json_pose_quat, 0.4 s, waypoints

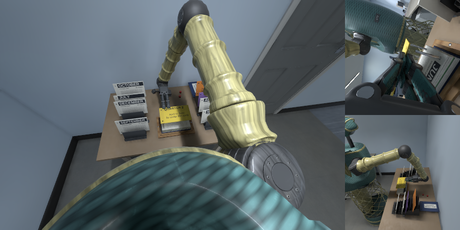R 563 -250 884, -93 36 -8, 7 -2 -100, 2. Base. Head -30 54. Camera 114 -38 1476, 51 -29 -81, -50 -87 0
{"arm": {"position": [0.563, -0.250, 0.884], "rotation": [0.562, -0.605, -0.415, 0.383], "gripper": 0.002}, "base": [0.000, 0.000, 0.000], "head": [-0.525, 0.942]}

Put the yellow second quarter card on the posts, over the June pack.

{"arm": {"position": [0.561, -0.251, 0.877], "rotation": [0.569, -0.598, -0.411, 0.388], "gripper": 0.000}}
